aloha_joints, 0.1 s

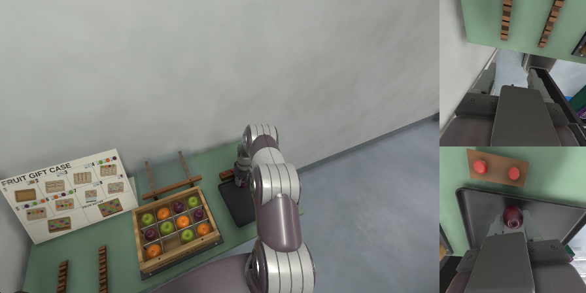R joints 22 60 24 67 0 29 -42, 490 -360 48, 0 0 -100, 35 -94 0, 43. L joints 50 10 46 108 -1 15 -49, 244 407 169, -1 0 -100, 0 -100 0, 70. Torso joints 808. Base. Camera 16 -32 884, 63 -28 -72, -40 -92 0
[0.872, 0.179, 0.810, 1.887, -0.013, 0.266, -0.860, 0.74, 0.379, 1.046, 0.424, 1.165, -0.002, 0.503, -0.735, 0.46, 0.808, 0.000, 0.000, 0.000]

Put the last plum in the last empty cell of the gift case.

[0.872, 0.179, 0.811, 1.887, -0.013, 0.266, -0.861, 0.74, 0.378, 1.026, 0.425, 1.179, -0.002, 0.508, -0.735, 0.44, 0.808, 0.000, 0.000, 0.000]
